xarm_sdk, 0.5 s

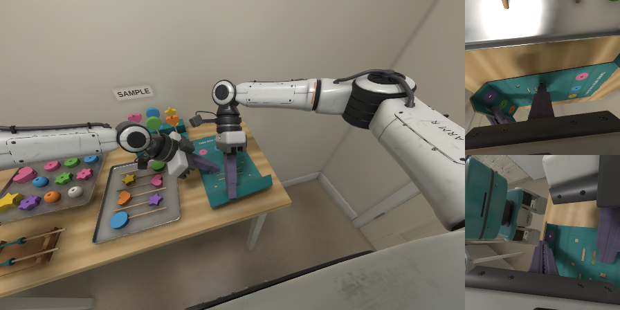R 357 -71 51, -64 12 -76, 77 10 -63, 2. L 478 -42 20, 9 -65 -75, 99 12 1, 0. Base. Camera 144 -19 446, 65 -17 -74, -25 -97 0
right.set_servo_cartesian([356.6, -70.5, 50.9, -140.5, -9.1, 89.8])
right.set_gripper_position(14)
left.set_servo_cartesian([478.2, -42.5, 19.5, 179.1, 41.0, 96.2])
left.set_gripper_position(0)
base.move(0.0, 0.0, 0.0)

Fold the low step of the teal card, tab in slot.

right.set_servo_cartesian([347.8, -74.7, 44.9, -144.0, -9.8, 90.3])
right.set_gripper_position(3)
left.set_servo_cartesian([476.0, -41.8, 8.5, 179.9, 40.0, 96.5])
base.move(0.1, 0.0, 0.0)
